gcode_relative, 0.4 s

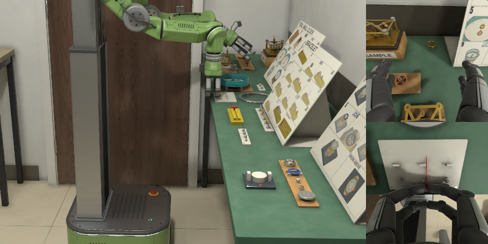R 390 -147 5, 0 1 -100, 2 -100 -1, 2, tips 18 -9 130, 18 8 130, -18 6 130, -18 -6 130. L 591 328 95, 82 -3 -57, -4 -100 0, 126, tips 18 79 144, 18 -79 144, -18 -79 144, -18 79 144. Base. Camera 268 -2130 587, 0 94 -33, 100 0 2

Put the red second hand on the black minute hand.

T1 G91 G1 X2.0 Y2.5 Z26.1 A0.0 B0.0 C0.0 S0.0
T1 M100 (index) 0.0 1.8 1.2
T1 M100 (middle) 0.0 2.2 0.7
T1 M100 (ring) 0.0 -1.2 0.7
